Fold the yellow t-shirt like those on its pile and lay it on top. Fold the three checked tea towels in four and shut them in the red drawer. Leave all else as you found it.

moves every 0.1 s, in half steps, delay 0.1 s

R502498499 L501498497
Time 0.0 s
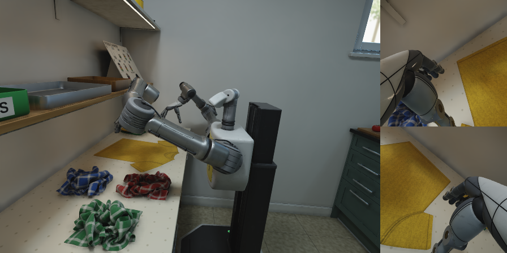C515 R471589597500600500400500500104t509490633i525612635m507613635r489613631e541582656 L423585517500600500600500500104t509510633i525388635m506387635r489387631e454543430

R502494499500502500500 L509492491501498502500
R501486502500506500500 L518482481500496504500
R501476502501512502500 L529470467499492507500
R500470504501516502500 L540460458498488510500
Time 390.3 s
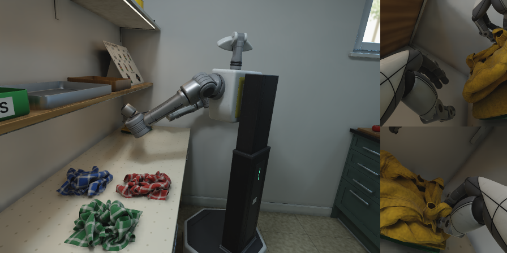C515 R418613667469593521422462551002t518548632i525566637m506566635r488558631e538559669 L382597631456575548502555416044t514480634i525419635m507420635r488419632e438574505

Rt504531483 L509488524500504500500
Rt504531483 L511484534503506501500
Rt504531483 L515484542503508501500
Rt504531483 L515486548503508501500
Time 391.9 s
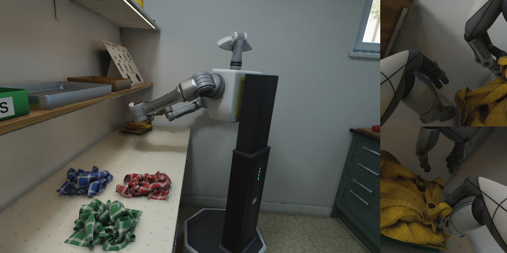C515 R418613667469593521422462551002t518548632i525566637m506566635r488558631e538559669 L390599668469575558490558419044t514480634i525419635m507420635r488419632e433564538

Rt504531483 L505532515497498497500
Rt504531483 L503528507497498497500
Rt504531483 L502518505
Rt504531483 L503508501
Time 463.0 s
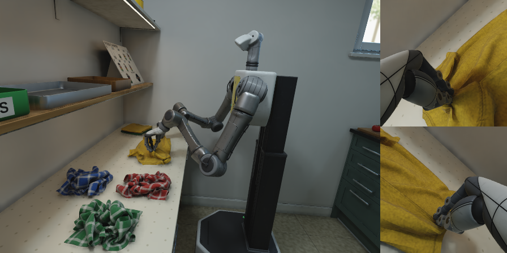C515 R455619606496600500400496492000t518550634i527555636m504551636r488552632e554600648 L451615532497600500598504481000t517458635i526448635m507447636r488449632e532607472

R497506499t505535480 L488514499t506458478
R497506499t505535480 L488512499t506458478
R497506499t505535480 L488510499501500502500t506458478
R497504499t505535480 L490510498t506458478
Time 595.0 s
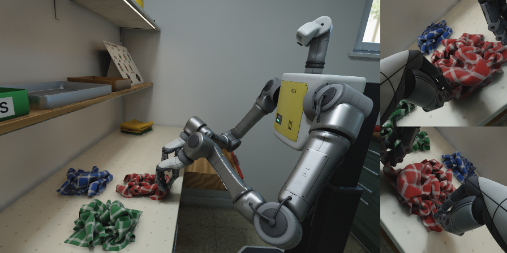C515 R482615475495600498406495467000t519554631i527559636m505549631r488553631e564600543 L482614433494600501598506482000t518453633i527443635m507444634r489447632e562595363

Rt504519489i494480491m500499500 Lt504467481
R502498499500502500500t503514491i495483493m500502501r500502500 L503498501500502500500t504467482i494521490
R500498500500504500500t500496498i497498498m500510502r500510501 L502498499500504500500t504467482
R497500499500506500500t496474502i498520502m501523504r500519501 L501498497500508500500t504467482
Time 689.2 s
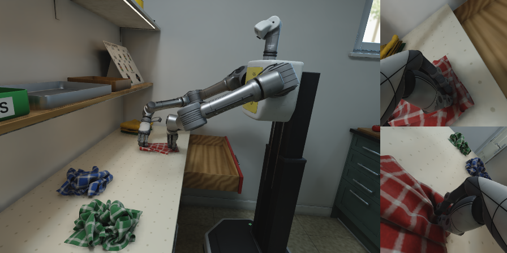C515 R432624567493599490500490401000t519551632i529560636m506559636r488553632e511550624 L478624567500600503514503401004t517461635i525440635m506440636r489439632e504548460

R501500508t503530483 L501502522
R501500508t503530483 L501500522m500499500
R501502508t503529483 L501500522t500499499i500499500m500499499
R500500509t503529482 L501502522t500498499
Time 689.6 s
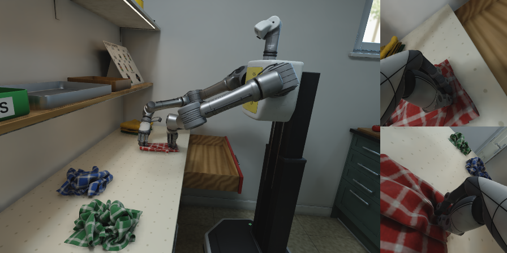C515 R432624569493599490500490401000t519551632i529560636m506559636r488553632e511550625 L478624572500600503514503401003t517460635i525441635m506441636r489439632e504548465

R499500507t503529483 L501500522
R501500506t503529483 L501498522
R501500508t503529483 L501500522
R501500511t503529483 L501500522
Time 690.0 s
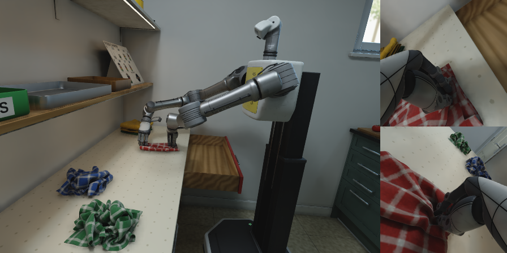C515 R431624571493599489500489401000t519551632i529560636m506559636r488553632e511550625 L478624577500600503514503401004t517460635i525440635m506440635r489439632e505548470

R501502508t503529483 L500500520t500498499
R501500508t503529483 L501500522
R501500508t503529483 L501500517t500498499
Rt503529483 L502498514m500500501
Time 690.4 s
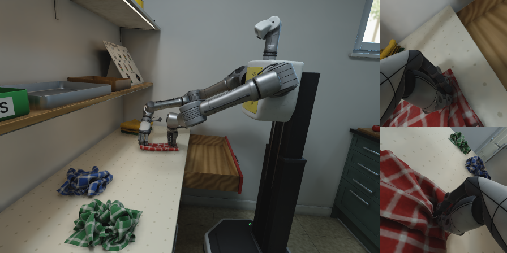C515 R431624573493599489500489401000t519551632i529560636m506559635r488553632e511550625 L477624582500600503514503401003t517459634i525440635m506440635r489439632e505548475

R503500501t503529483 L501498508t500498499i500501499r500503500
R503500501t503529483 Lt500494499i499504499m500501500r500505500
Rt503529483 Lt500493498i499504499m500501499
Rt503529483 Lt500494498
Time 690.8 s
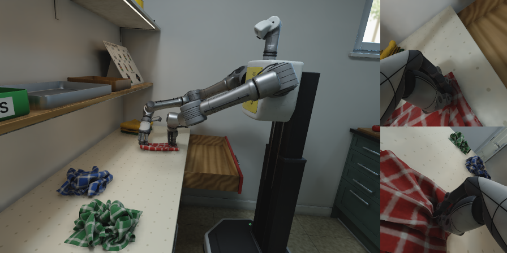C515 R431624574493599489500489401000t519551632i529560636m506559636r488553632e511550625 L477624584500600503514503401000t518456633i525442634m506441635r489441632e506548478

Rt503529483 Lt500497499r500502500
Rt503529483 Lt499500500i500502499
Rt503529483 L503500497i500501500
Rt503529483 L503500492t499501500
Rt503529483 L504502485
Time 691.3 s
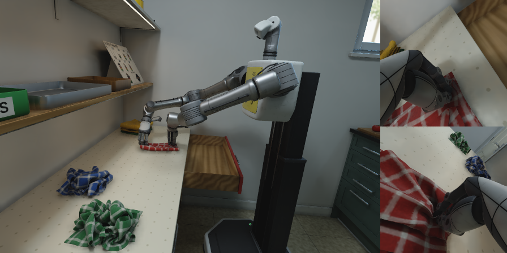C515 R431624574493599489500489401000t519551632i529560636m506559636r488553632e511550625 L477625584499600503514503401000t518455633i525442635m506441634r489445632e506548477

Rt503529483 L504502476t499501501m500499501
Rt503529483 L504504470t499501501i500500499
Rt503529483 L506504469
Rt503529483 L505502467500500500500i500501500r500501500
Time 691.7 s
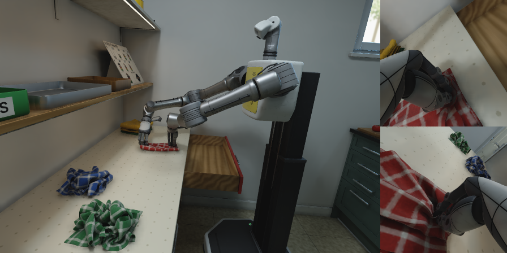C515 R431624574493599489500489401000t519551632i529560636m506559636r488553632e511550625 L478625580499600504514504401000t518455633i525442635m506440635r489445632e505549473

Rt503529483 L507502468t499503501
Rt503529483 L506504469
Rt503529483 L505504473
Rt503529483 L503504479
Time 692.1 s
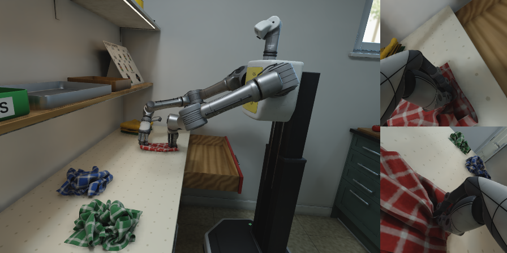C515 R431624574493599489500489401000t519551632i529560636m506559635r488553632e511550625 L479625574499600504514504401000t518455634i525440636m506440635r489446632e505550466

Rt503529483
Rt503529483
Rt503529483 L502504495
Rt503529483
Rt503529483
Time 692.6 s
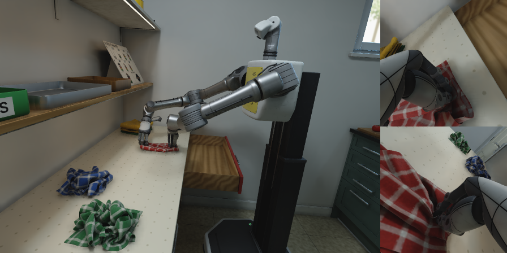C515 R431624574493599489500489401000t519551632i529560636m506559635r488553632e511550625 L479625572499600504514504401000t518455634i525440636m506440635r489446632e505550464

Rt503529483 L502502495
R502494499t503529483 L501496493
R504488498t503529483 L501488493
R504482494t503529483 L500478491
R505478491t503530483 L501470488498500501500m500501500
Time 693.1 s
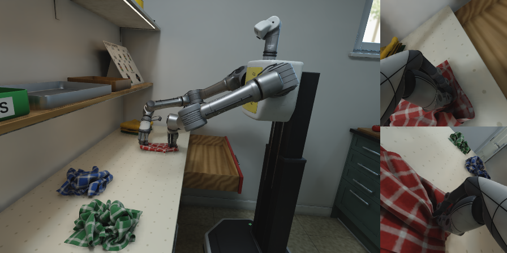C515 R431623574493599490500490401000t519551632i529560636m506559635r488553632e511549626 L479623571500600504514504401000t517457634i525442635m506440635r489446632e505549463

R504476489t503530483 L502470486
R505478487t503530483 L501472484500502500500t500502500i500498500m500499500r500493500
R504480480503498501500t503530483 L501476482m500499500
R504488485t503530483 L500486487500502500500
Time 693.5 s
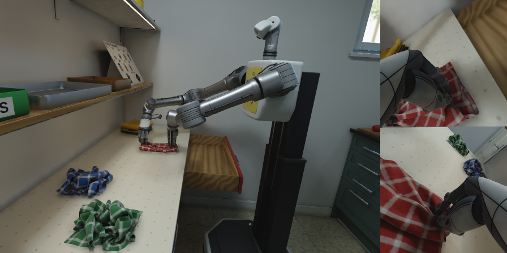C515 R431619572493599490500490401000t519551632i529560636m506559636r488553632e512548627 L478617568499600503513503401001t517458634i525442635m506440635r489443632e503546460

Rt503530483
Rt503530482
Rt503530482 L502498499t500501500i500498500m500499500r500499500
Rt503530482 L498498496500504500500t500503500i500497500m500497500r500497500
